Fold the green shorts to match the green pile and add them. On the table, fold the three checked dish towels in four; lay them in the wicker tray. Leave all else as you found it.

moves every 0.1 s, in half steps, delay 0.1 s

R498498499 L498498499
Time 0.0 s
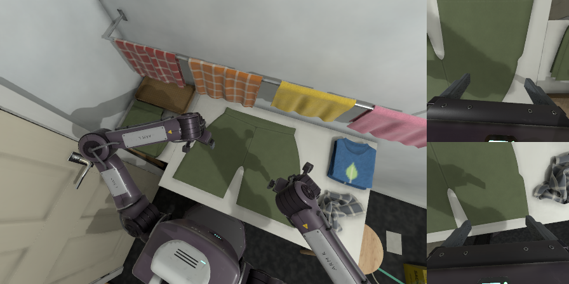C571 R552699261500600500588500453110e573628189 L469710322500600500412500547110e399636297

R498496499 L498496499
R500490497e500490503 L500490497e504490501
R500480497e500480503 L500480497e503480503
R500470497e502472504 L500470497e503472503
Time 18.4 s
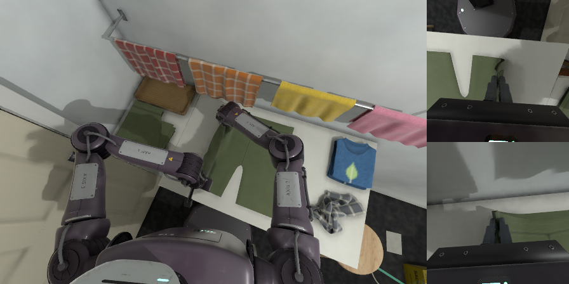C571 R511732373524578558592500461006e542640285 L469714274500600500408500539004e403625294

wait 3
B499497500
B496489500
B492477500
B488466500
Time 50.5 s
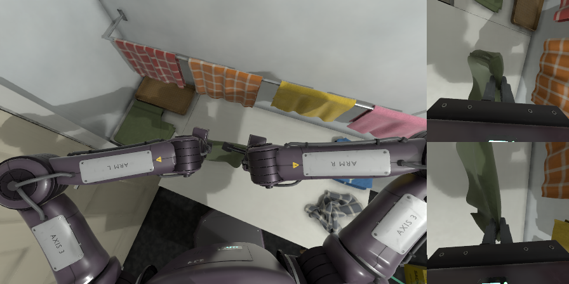C571 R519672300499591540525461589008e586584268 L476671310500589545525457586009e407585263

B527546534
B527547535
B525543532
B520534526
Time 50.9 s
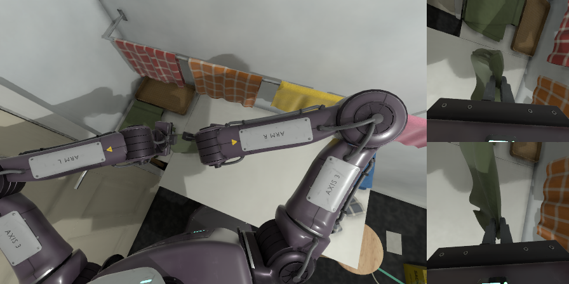C571 R484672312497592539516461591008e556583286 L440673318497590544515457589009e378585261

B513522516
R518498495 B505508507
hold
hold
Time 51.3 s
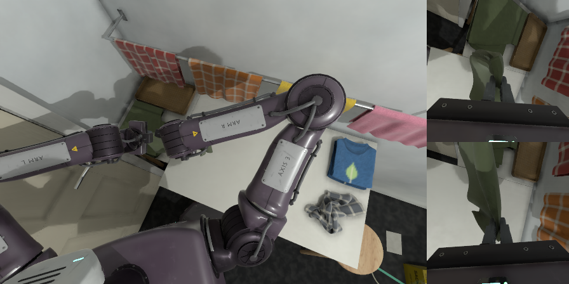C571 R467672316494592540511461591008e542584293 L423672319495590544511456589009e365584261

hold
hold
hold
hold
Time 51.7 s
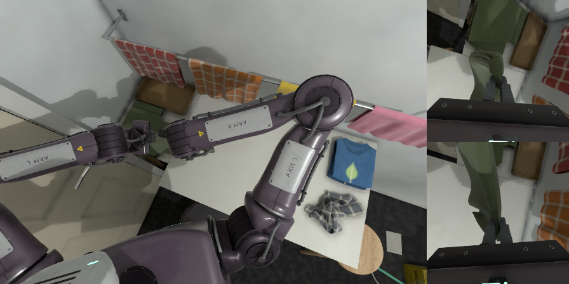C571 R469672316494592540511461592008e542584293 L425672319494590544511457589009e365585260

hold
hold
hold
hold
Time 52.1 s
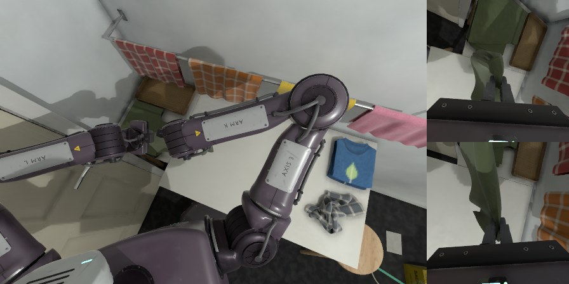C571 R468672316494592540511461592008e541584294 L424672319494590544511457589009e365585260

hold
hold
hold
hold
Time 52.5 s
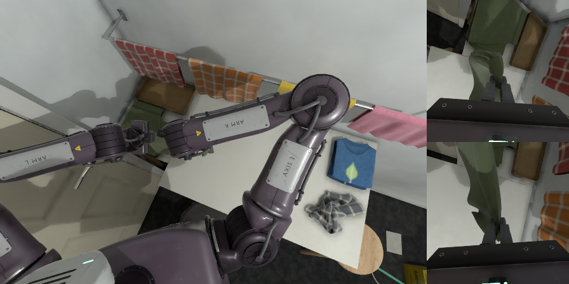C571 R469672316494592540511461592008e541584294 L424672319494590544511457589009e365585260

hold
hold
hold
hold
